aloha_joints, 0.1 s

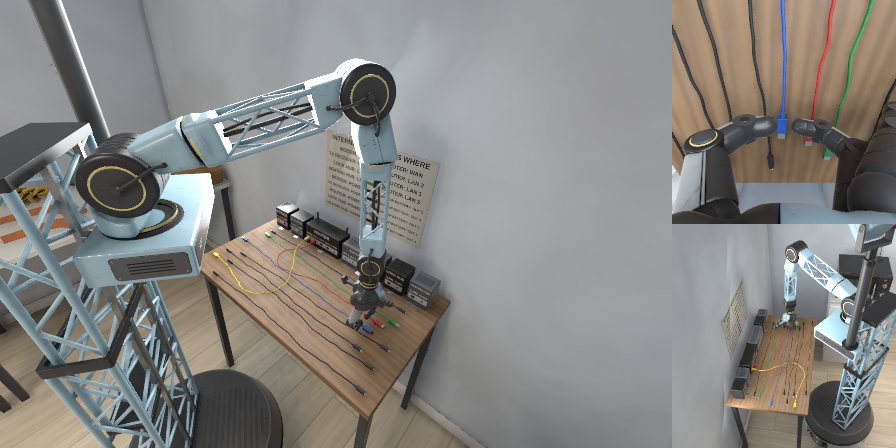R joints -1 67 -1 109 26 4 -60, 613 -2 32, 1 1 -100, 82 57 1, 18, tips 0 -22 158, 30 124 157, 0 20 160, -30 122 159. Torso joints 769. Base. Camera 322 -640 881, 22 81 -55, 97 -23 5
[-0.011, 1.167, -0.022, 1.906, 0.453, 0.068, -1.050, 0.12, 0.000, -0.022, 0.158, 0.030, 0.124, 0.157, 0.000, 0.020, 0.160, -0.030, 0.122, 0.159, 0.769, 0.000, 0.000, 0.000]

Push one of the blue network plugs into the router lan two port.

[-0.030, 1.209, -0.032, 1.874, 0.463, 0.065, -1.027, 0.12, 0.000, -0.022, 0.157, 0.030, 0.124, 0.157, 0.000, 0.020, 0.160, -0.030, 0.125, 0.156, 0.769, 0.000, 0.000, 0.000]
